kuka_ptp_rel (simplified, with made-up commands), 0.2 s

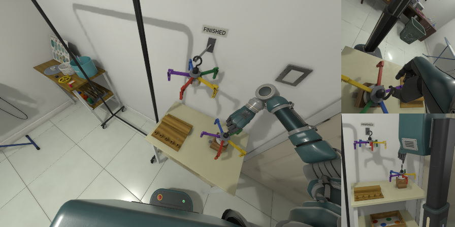R joints 45 53 -43 83 100 -107 -112, 459 -281 256, 4 5 -100, -71 71 1, 12, tips 15 28 125, 15 66 126, 6 44 75, -10 41 66, -22 39 60. Torso joints 842. Base. Camera 127 4 789, 60 8 -80, 13 -99 0

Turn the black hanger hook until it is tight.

PTP_REL {A1 6.72, A2 -0.98, A3 -8.97, A4 -2.99, A5 0.54, A6 -2.40, A7 -6.93}
GRIP(11.5)
